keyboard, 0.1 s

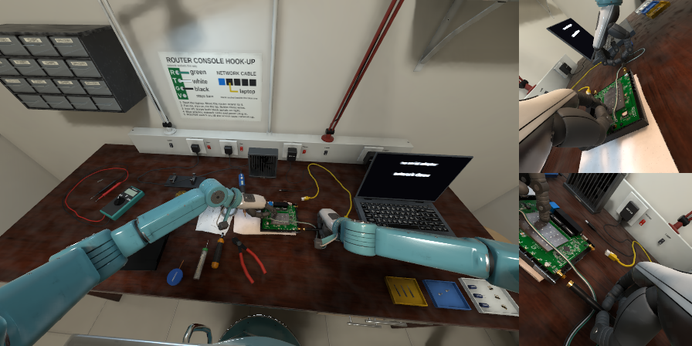R 217 588 275, -2 100 1, 3 0 100, 0, tips 18 36 106, 19 54 108, 6 41 64. L -3 578 327, 14 99 4, -94 15 -30, 0, tips 33 -78 95, 29 -109 122, 5 -40 64. Base. Head 3 47. Camera 1343, 0 73 69, 100 0 0

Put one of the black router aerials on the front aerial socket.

R> a1
